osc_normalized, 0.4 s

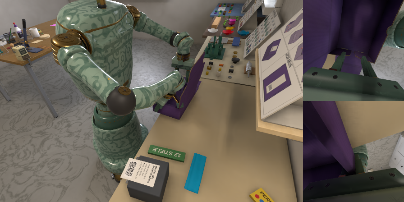R 378 -74 767, -44 2 -90, -13 -99 4, 11. L 449 128 839, 1 -1 -100, -99 10 -1, 48. Base. Camera 654 -686 1360, -35 70 -63, 91 40 -7

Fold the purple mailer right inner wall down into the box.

[-0.006, -0.002, -0.048, 0.008, 0.049, 0.006, 0.84, -0.177, 0.356, 0.078, -0.251, 0.131, 0.532, 0.23, 0.000, 0.000, 0.000]
